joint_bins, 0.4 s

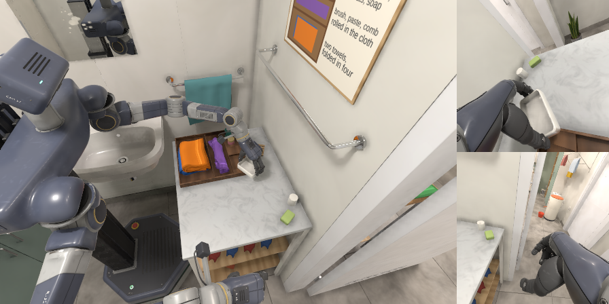R joints 95 81 -76 97 93 -55 20, 488 -420 192, 22 38 -90, 96 -25 13, 34, tips 15 13 125, 15 80 125, 6 43 74, -10 40 66, -21 39 60. L joints 18 76 -72 59 82 -62 -22, 627 16 92, 0 0 -100, -55 84 0, 90, tips 15 6 124, 24 -99 125, 6 -99 125, -10 -42 56, -22 -42 51. Torso joints 511. Base. Camera 404 -550 850, 15 66 -74, 97 -23 -1

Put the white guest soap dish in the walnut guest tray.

128 128 128 128 128 128 128 89 128 128 128 128 128 128 128 128 128 128 128 128 128 128 128 142 122 142 118 155 100 54 200 128 128 128 128 128 128 128 128 128 128 128 128 128 128 128 128 128 128 128
